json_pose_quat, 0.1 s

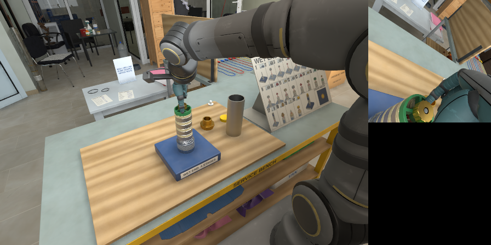R 458 69 997, -3 0 -100, 87 -49 -3, 22, tips 13 15 105, 13 63 105, 5 36 59. Base. Camera 7 295 1273, 74 -37 -56, -49 -87 -7
{"arm": {"position": [0.458, 0.069, 0.997], "rotation": [0.009, -0.862, -0.506, 0.012], "gripper": 0.022, "thumb": [0.013, 0.015, 0.105], "index": [0.013, 0.063, 0.105], "middle": [0.005, 0.036, 0.059]}, "base": [0.000, 0.000, 0.000]}

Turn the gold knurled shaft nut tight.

{"arm": {"position": [0.459, 0.067, 1.001], "rotation": [0.001, -0.670, -0.742, 0.002], "index": [0.013, 0.062, 0.105], "middle": [0.005, 0.037, 0.062]}}
